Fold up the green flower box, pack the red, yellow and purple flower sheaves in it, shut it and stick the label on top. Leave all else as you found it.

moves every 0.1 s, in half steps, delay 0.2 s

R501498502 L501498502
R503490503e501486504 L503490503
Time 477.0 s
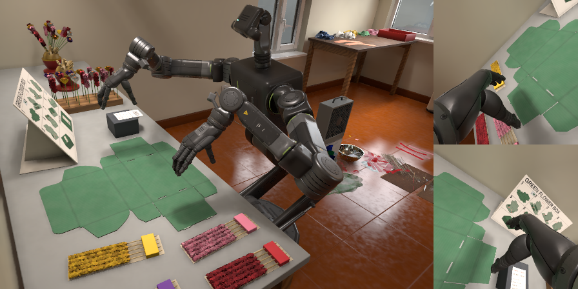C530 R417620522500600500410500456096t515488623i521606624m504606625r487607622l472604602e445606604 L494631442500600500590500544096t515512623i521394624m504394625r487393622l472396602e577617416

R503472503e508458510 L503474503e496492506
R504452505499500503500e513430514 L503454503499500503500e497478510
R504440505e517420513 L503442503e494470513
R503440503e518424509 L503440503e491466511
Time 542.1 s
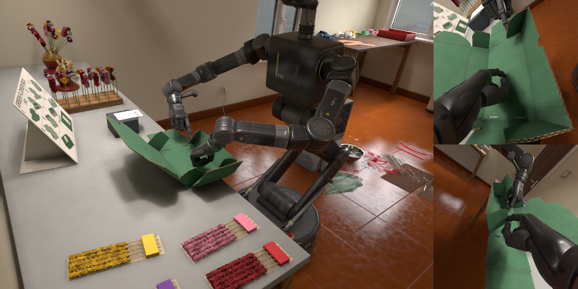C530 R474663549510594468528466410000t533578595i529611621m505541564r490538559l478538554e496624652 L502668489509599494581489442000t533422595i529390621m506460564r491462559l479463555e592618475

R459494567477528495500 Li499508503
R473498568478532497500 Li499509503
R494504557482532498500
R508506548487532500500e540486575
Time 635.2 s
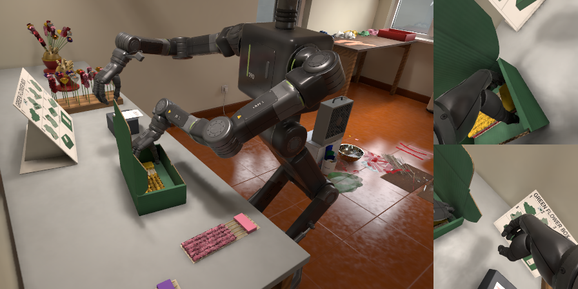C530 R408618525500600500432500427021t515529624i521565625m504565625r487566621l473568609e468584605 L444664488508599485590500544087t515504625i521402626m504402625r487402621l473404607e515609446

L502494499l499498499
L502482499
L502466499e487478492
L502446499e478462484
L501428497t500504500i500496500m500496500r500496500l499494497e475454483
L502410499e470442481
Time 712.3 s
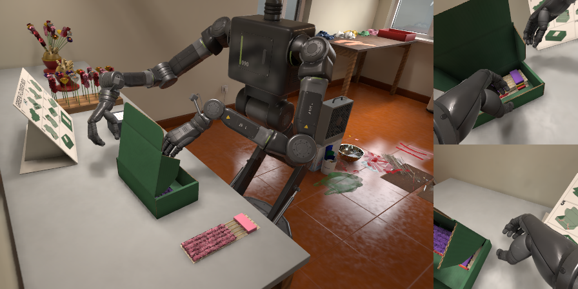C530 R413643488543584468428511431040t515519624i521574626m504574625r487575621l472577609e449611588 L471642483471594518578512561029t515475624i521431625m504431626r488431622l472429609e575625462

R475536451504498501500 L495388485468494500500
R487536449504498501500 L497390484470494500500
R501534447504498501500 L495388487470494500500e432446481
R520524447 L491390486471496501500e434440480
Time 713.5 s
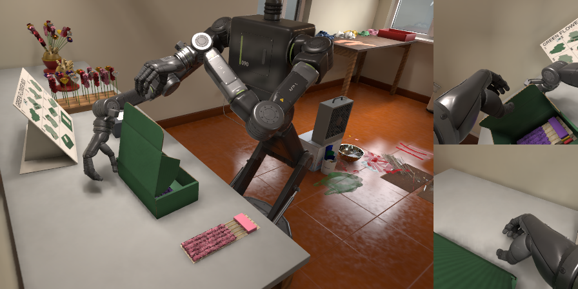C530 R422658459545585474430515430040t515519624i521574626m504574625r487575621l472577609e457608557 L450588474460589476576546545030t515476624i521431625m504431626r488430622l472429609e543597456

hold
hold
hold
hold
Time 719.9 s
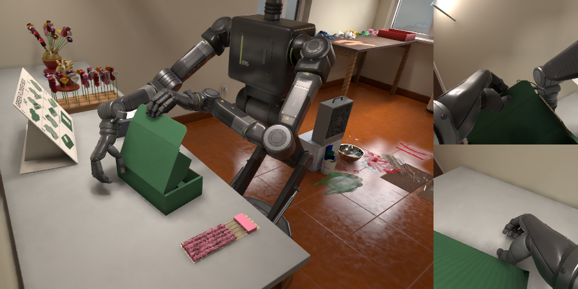C530 R427658460547585477435515425038t515521624i521574626m504574625r487575621l472577609e457609558 L456610483428545447537589526000t516458623i521445625m503448625r487449622l472447610e561621465

Rt500495501 L512548504479492530500t506462476i498523488r502508497l501504498e504520524
L510550503482492527500
Rt500494500 L508548499487494523500
Rt500493500 L506548498490498520500
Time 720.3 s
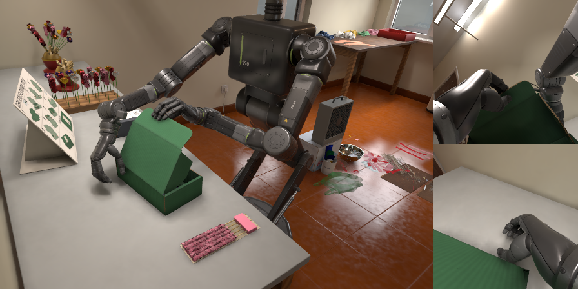C530 R427658460547585477435515425037t515522625i521574626m504574625r487575621l472577609e457609558 L459616487424520438517598511000t516457623i521446625m505446625r487447623l472445610e562625469

L504544494491498516500
R503500501t500493500 L504544494492498513500t504470484i498517492m500510495r502508496l500502500
L506538500498492505500t501489496i499506498m500503499r501503499l500499500
L508534506507488496500t500500499i500499500m500499500r500499500l500498500
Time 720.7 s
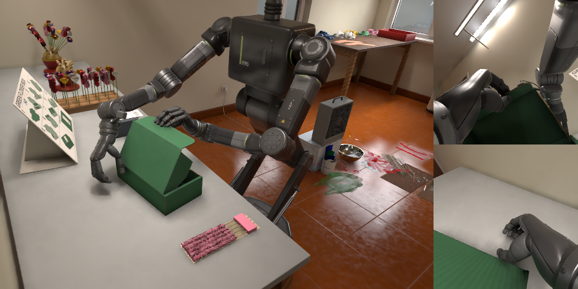C530 R427658460547585477435515425039t515520624i521574626m504574625r487575621l472577609e457609558 L460623487423505436505600502000t516459623i522447625m506446625r487447623l473448609e561627473

Rt500493500 L508530506516488486500t500500499i500498500m500499500l500497500
L508532504523494480500t500498499i500499500r500501500l500499500
L509530501525498475500t500498500r500501499l500498500
L509532501526500472500t501500499i500497500m500499499r500498499l500495500
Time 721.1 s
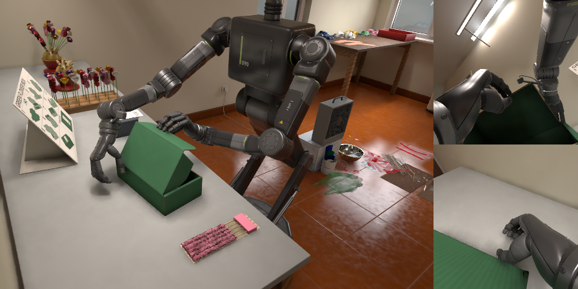C530 R427658460547585477435516425039t515520624i521574626m504574625r487575621l472577609e457609558 L462628489428514433510599510005t515462624i522443625m506442626r487443624l473446609e562630477

Rt499493500 L508532499526500472500t500506499i500490500m499494499r501492497l500489500e515506501
L506534500528500471500t500499498i499496499m499500499r501492499l499493500e513506502
L510534503526498472500t500504499i499492499m499497499r501491497l500492500e514506504
L512534504523498475500t500510500i499491500m498494499r501491499l500490500
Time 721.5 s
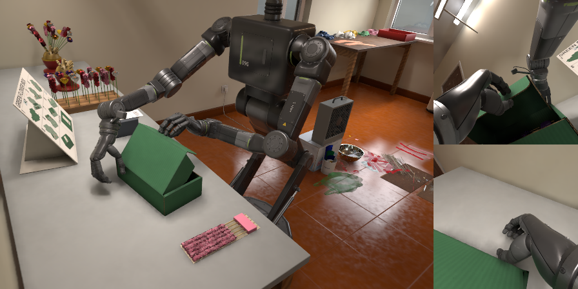C530 R427658460547585477435515425040t515520624i521574626m504574625r487575621l472577609e457609558 L464634491432537437527593525020t515469624i522436625m505433626r487436623l473437609e565632478

L511526502515500482500t500515499i500489500m498490498r500491499l500488500
Lt500511500m498490499r500494500l500490500
Lt500504500m498494500
Lt500499501i500501501m499497501l500498500
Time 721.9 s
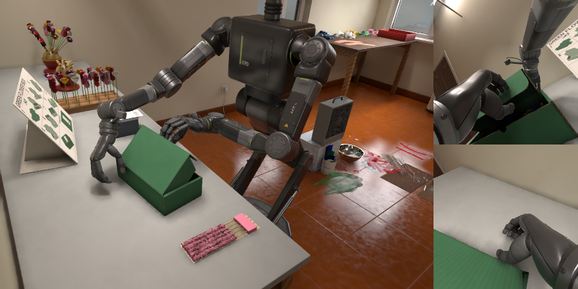C530 R427658460547585477435515425041t515519624i521574626m504574625r487575621l472577609e457609558 L466639493436550441537586534043t515482623i521424625m504424624r488425621l473425609e567633479

Lm500499501
L501508496506496494500i500503500m500501501
Rt499495501 L503516501513494487500i500504500
L505522502517494482500i500505500m501503501
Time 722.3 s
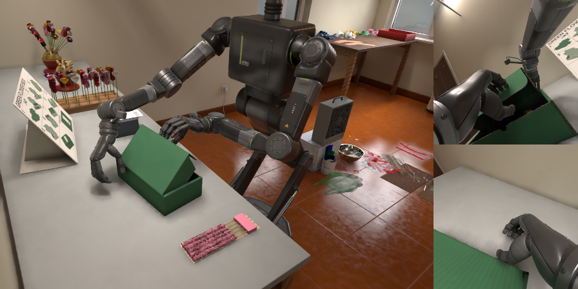C530 R427658460547585477435515425041t515519624i521574626m504574625r487575621l472577609e457609558 L466639493437551442538586535044t515481624i521423626m503421625r487425621l473423609e567633479

L507528502517496482500m501503501
L504528501514498485500i499504500
Rt500496500 L503528497511498488500i499503499m501502500
L501522496508500491500
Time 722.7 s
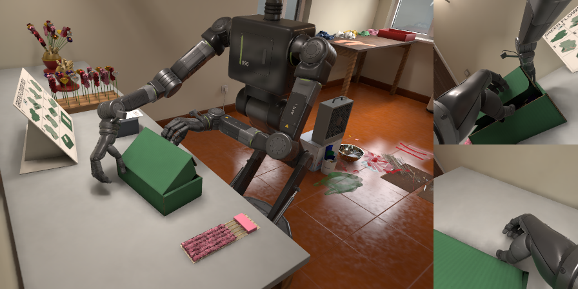C530 R427658460547585477435515425041t515518625i521574626m504574625r487575621l472577609e457609558 L467643494444563446545578544040t515481624i521427626m504425625r487425621l473423609e568634482

Li500499500
Rt500497500 L501508496
L501504496501498497500i500497500m500498501
Rt500497499 Li500496500m500498501
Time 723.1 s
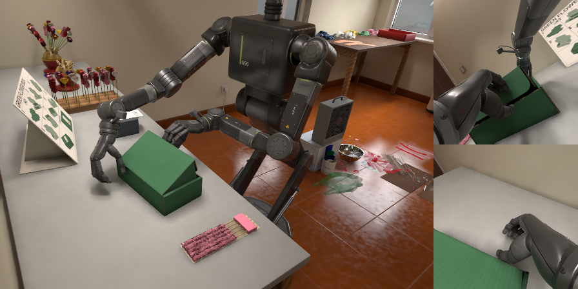C530 R427658460547585477435516425041t515518625i521574626m504574625r487575621l472577609e457609558 L468646495446566448547575546038t515481624i521430625m504427624r487425621l473423609e569635482

Li500496500m500498501
R504498501499500503500 Li500495501
R510486503497500503500 Lm499497501
R514472504496500506500 Li500495501
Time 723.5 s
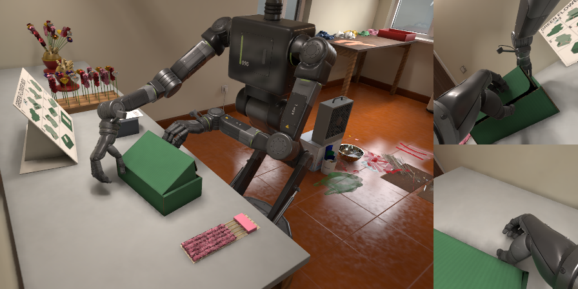C530 R427658460547585477435515425039t515520624i521574626m504574625r487575621l472577609e457609558 L468646495446566448547575546039t515481624i521428625m504426625r487425621l473423609e569635483

R515466506498500507500 L498502494m499498501
R513470508501502510500
R517474513504502511500t500495501e488502527 Lm500499501
R521478518506502513500 Li501496501
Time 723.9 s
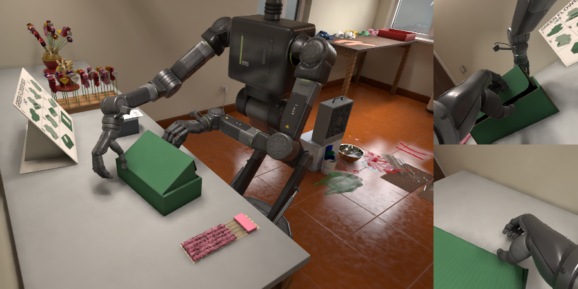C530 R429652461543587475434511425039t515520624i521574626m504574625r487575621l472577609e456611562 L468646495446566448547575546041t515481624i521426625m504425625r487425621l473423609e569635483

R522482520509502514500t500494501 L497502491
R521486518509502514500t500492501 L494502489m500500501
R520490514509502514500t499492501 L491502486
R517494511507502515500 L489502487i500498501
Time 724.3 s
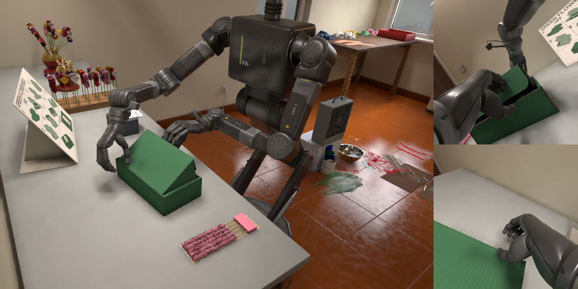C530 R432648464534592479432508427038t516521624i521574626m504574625r487575621l472577609e455611567 L467646494446566448547575546041t515481624i521425626m504425626r487425621l473423609e568635482

R511498507t498491501 L492502488m501500500
Li500497500m501500499
Rt498490501
Rt498489501
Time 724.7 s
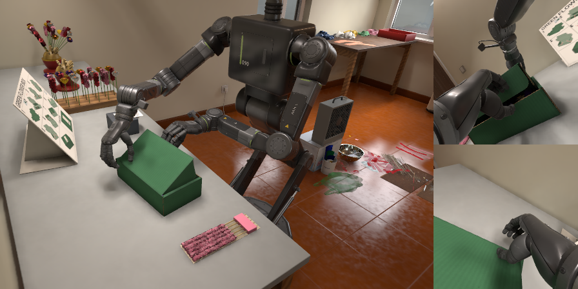C530 R433647465528594481431506428037t516522624i521574626m504574625r487575621l472577609e454612568 L466646493446566448547575546040t515481624i521426626m505426626r487425621l473423609e568634482

Rt497489501
R503504503503500503500t497488501 L498504494m499500500
R505506502507500508500 L498506494
R507506502508500512500t497488501 L498510494
R510508503509502514500t496488501 L498516494
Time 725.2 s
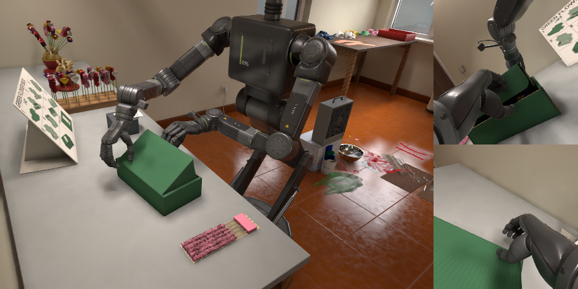C530 R433647465526595482431505428038t516521624i521574626m504574625r487575621l472577609e454611568 L466646493446566448547575546040t515481624i521426625m504426625r487425621l473423609e568634482

R511508507507502515500 L498522494m500499500
R511510509506502517500t496487501 L501526496e499500496
R511512509506502517500t497486501 L501526496m500498501
R511512509506502517500t496484500 L501526496m500497501
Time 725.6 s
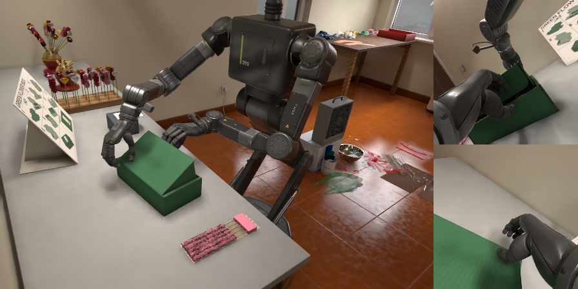C530 R434647466516598486430501429036t515523624i521574626m504574625r487575621l472577609e455612567 L466650493446566447547575546040t515481624i521424625m504427625r487425621l473423609e568635483

R511512509505500515500t496483500 L501522496i500499500
Rt496482500 Lm500496501
Rt497481500 Li500502500m500495502
hold
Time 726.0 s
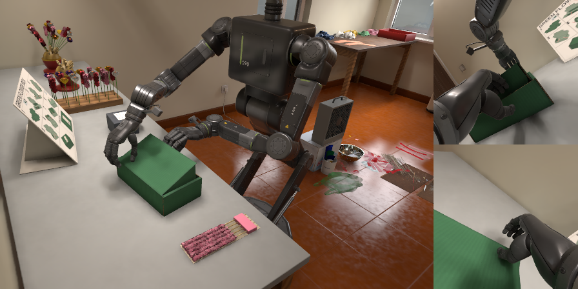C530 R435647466506599488429495429037t515523624i521574626m504574625r487575621l472577609e455613568 L467653494446566447547575546040t515481624i521423626m504428625r487425621l473423609e569635483

Rt497481501 Li500502500m500494502
Rt497481501 L496504493
R507514508503500501500 L501504496m500493501
R511516513502500506500t497480500 L505504502
R517516518502502512500 L513498508m500493501
R521518518502502518500t496479500 L518490517503500497500
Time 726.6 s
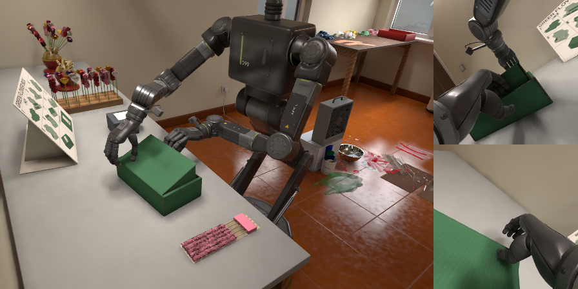C530 R435647467505599488429495430037t515522624i521574626m504574625r487575621l472577609e455613568 L468654494446566447547575546040t515481624i521425626m504427625r487425621l473423609e569636484

R521520518502500518500t496478500 L524474519506500492500
R518520517503500516500 L522456520513500487500
R515518514502500512500 L512438511516500484500e492496496
R512516511501500510500 L503432503518500483500m500499500e479492494
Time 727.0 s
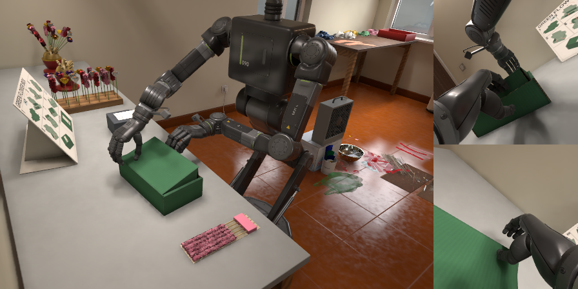C530 R438647469494599488430487430043t514517624i521574626m504574625r487575621l472577609e456615571 L472651498448569449549573548041t515481624i521426626m504425626r487425621l473423609e571637485

Rt500495500 L499450498511500488500m500503499
Rt501500500 Lm500504499
Rt501503501 L502496499
Rt501506501 Lm500502500
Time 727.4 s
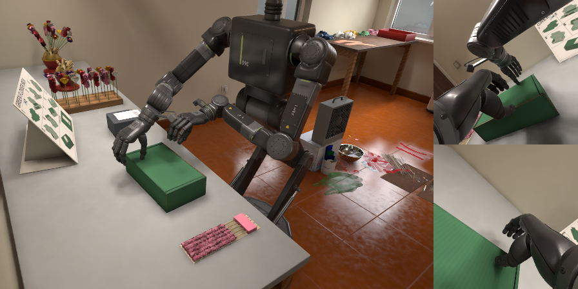C530 R439648470489599489430484430054t513505625i521574626m504574625r487575621l472577609e457616572 L473641499455578456556563554042t515481624i521426626m504423626r487425621l473423609e568635484

Rt501508500
Rt502510500
R500508500t502512500
Rt502512499 L499502496
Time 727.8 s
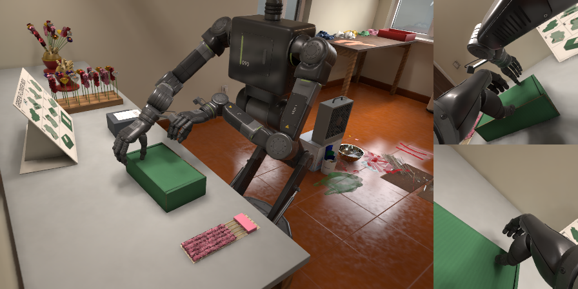C530 R439648471489599489430485430051t513508625i521574626m504574625r487575621l472577609e457616572 L473641500455578456556563554041t515481624i521426626m504425625r487425621l473423609e568635484

Rt502512499
Rt502510499
Rt502507499 L499498498
hold
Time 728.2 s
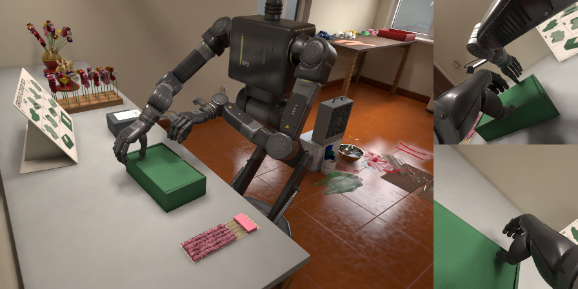C530 R439649471489599489430485430040t515519624i521574626m504574625r487575621l472577609e457617572 L473641499455578456556563554040t515481624i521426626m504425625r487425621l473423609e568635484

hold
R500480500t500499501i500499500m500499500r500496500l500496500 L513498483502500499500t500495500i500506500m500505500r500505500l500505500
R500460506499500503500t500509499i500493499m500497499 L528498463503500497500t500489500i500511500m500511500r500510500l500511500
R500450538492502509500t502524494i500485497m500492498e482492540 L546496438505500496500t500496499i500502499m500501499r500507500l500507500
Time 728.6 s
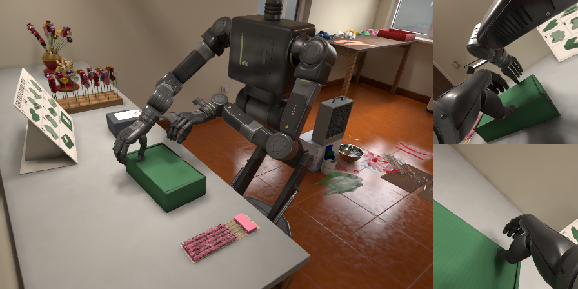C530 R439649471489599489430485430036t516523624i521574626m504574625r487575621l472577609e457617572 L473641499455578456556563554040t515481624i521426626m504426625r487425621l473423609e569635483

R500460576486502515500t504538484i499478493m500488496 L560494422504500494500t501482495i500509497m500505498r500507500l500506500
R501476608482504521500t499494501i500502500m500501500 L565492412506500494500t500498500i500504500m500504500r500502500e577476427
R499490616480504522500t498478506i500511503m500504502 L558492410508502491500i500502501m500504501r500504500l500503500e572468427
R499498621479504524500 L536490401514502485500t499504502i500500501m500503501e551458426
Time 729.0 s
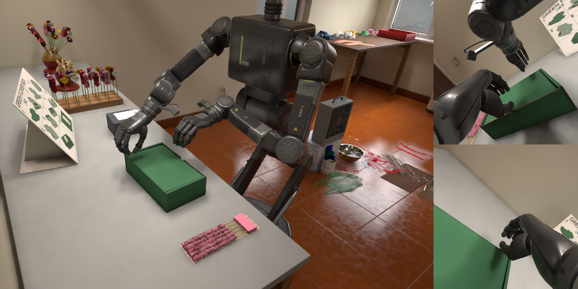C530 R439641480482597483431476432000t518549616i520558622m504565623r487571621l472573609e454617585 L482641486457580458558560556019t516467622i521435624m504432624r487434621l473432609e581633473

R496500620479504524500m500501501 L510488399518502479500t500493498i500504499m500502499e524454433
R498502619479504524500 L481484407523502475500t502475491i499513496m500507497e486454441
R496504618480504522500 L458484419525504473500t500499500i500501500m500501500
R494506620480502522500 L442484429526504472500t501492498i500504499m500504500
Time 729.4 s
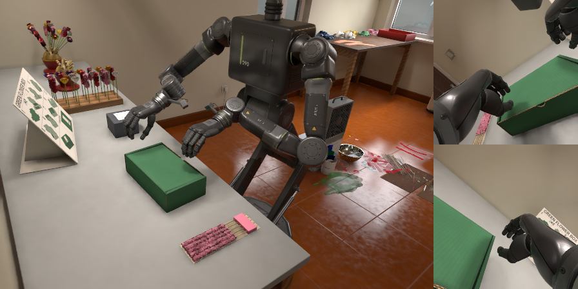C530 R438640503466589471434455439032t515524624i521570625m504571625r487571621l472573609e457616613 L487639468466588467564547560013t515466623i521439625m504437625r488437621l473435609e587624459

R492506619482502521500 L434484436528504469500t499513505i501494502m500498502
R493510616482504521500e525430610 L433486440528504471500m500498501
R492512615482504521500e519422593 L436486442526504472500
R491514617484504520500 L447488450522502478500
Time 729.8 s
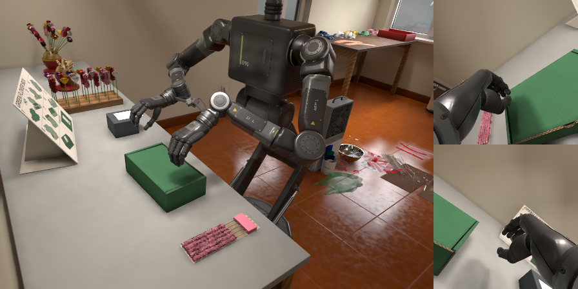C530 R436640525454579460441439447032t515523624i521570625m504570625r487571621l472573609e462606638 L477637455484597484573522565007t516462623i521441624m504440625r488437621l473435609e573616453

R490514613484504520500 L462490464516502484500
R488514614484504520500 L481494481
R490516613484504520500
R489516616484504520500 L501500497500500500500
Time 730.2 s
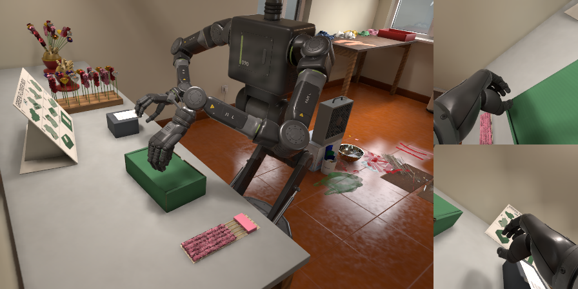C530 R434643548442567453449426457032t515523624i521570625m504570625r487571621l472573609e464590651 L467635447498600498576502565016t515468625i521438625m504437626r488437621l473435609e562610452

R489516616483504518500
R489516618484504520500
R489514611484504520500 L502498499
R490512594487504517500
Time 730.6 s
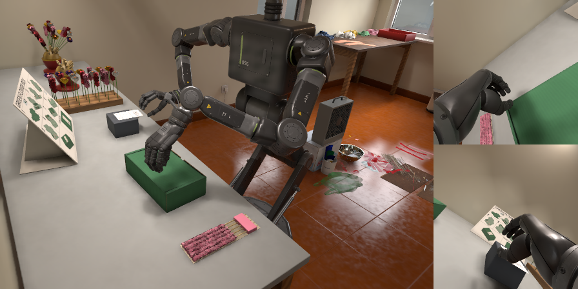C530 R432645570434553447459415466032t515523624i521570625m504570625r487571621l472573609e464582654 L467635447499600499576502565016t515468625i521438625m504437626r488437621l473435609e562610452

R492508570489502512500
R495504540
R499502515497502503500
hold
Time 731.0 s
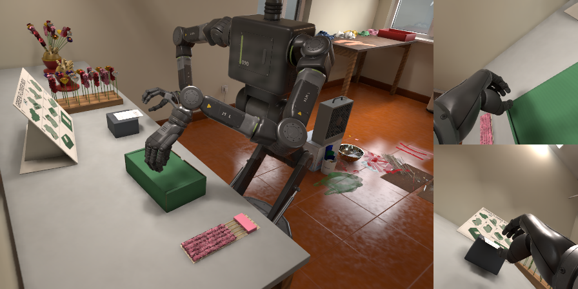C530 R430647587429541443467409474032t515523624i521570625m504570625r487571621l472573609e466582656 L467635447499600499576502565016t515468625i521438625m504437626r488437621l473435609e562610452

hold
hold
hold
hold
R499498496
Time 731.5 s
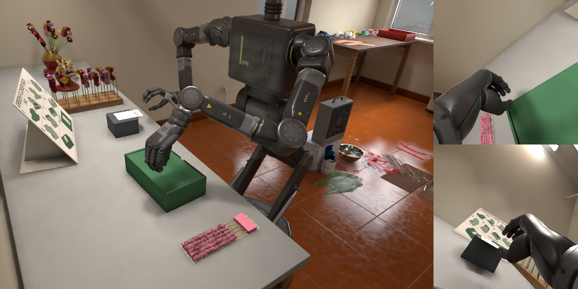C530 R430647588428540444468409476032t515523624i521570625m504570625r487571621l472573609e466582656 L467635447499600499576502565016t515468625i521438625m504437626r488437621l473435609e562610452

hold
hold
hold
R490516484502508499500
R480530471502514499500t500502500i500498500m500498500r500498500l500498500
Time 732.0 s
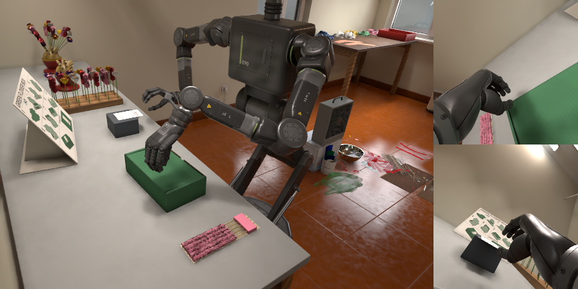C530 R430647587428540444468409476032t515523624i521570625m504570625r487571621l472573609e466582656 L467635447499600499576502565016t515468625i521438625m504437626r488437621l473435609e562610452

R469532464500512500500t500505500m500499500
R461522467t500503500i500498500m500498500l500498500
R463514472m500499500r500496500l500497500
R470506479t500504499i500497499m500498500r500493500l500494500
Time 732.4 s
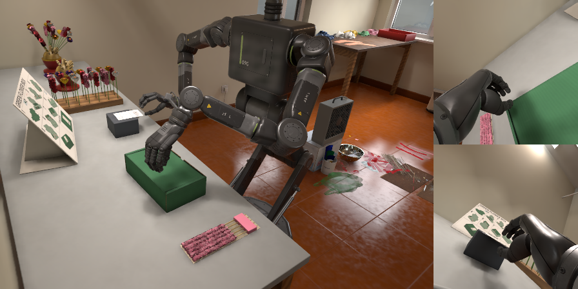C530 R424653582424541449466409478027t515527624i521569625m504569625r487569621l472571609e470592654 L467635447499600499576502565016t515468625i521438625m504437626r488437621l473435609e562610452

R480502484t500504500i500495500m500496500r500496500l500496500
R488500489m500495500r500496500l501496500
R496498495t500502500i500496500m500495500
R499498498i500499500m500499500l500498500
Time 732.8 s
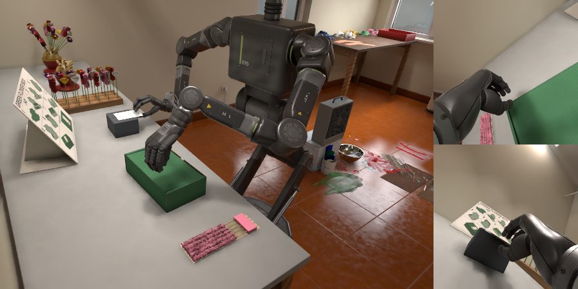C530 R419654579424541449466409477020t515530624i521564625m504565625r487564621l472566609e469594653 L467635447499600499576502565016t515468625i521438625m504437626r488437621l473435609e562610452

Rt500504499i500498499m500499500
Rt499503500i500496500m500496500r500497500l500497500
Rr500496500l500496500
Rt500502501m500495500r500496500l500496500
Rt500503500i500496500m500495500r500496500l500496500
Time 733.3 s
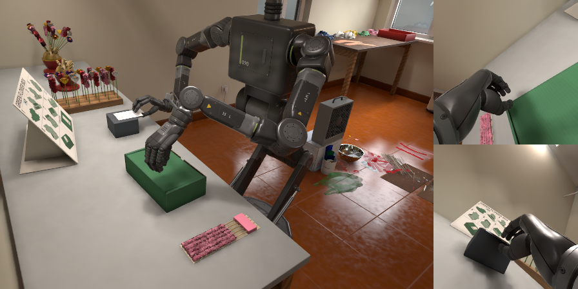C530 R419654579424541449466409477012t515533624i521561625m504561625r487561621l472563609e469594653 L467635447499600499576502565016t515468625i521438625m504437626r488437621l473435609e562610452

Rt500504500i500495500m500495500r500496500l500495500
Rt500504500m499500500r500496500
Rt500504500i501500500m500501499r500495500l500495500
Rt500504500r500496500
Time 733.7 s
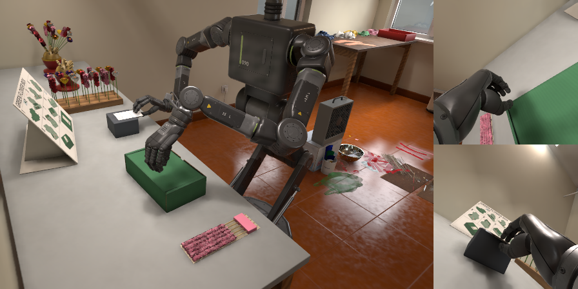C530 R419654579424541449466409477005t515537624i521557626m504557626r487556621l472557609e469594653 L467635447499600499576502565016t515468625i521438625m504437626r488437621l473435609e562610452

Rt500504500i500501500r501500500
Rt500500499i500498499r500498499
Rt500504499i499495499m500498500
Rr500498499
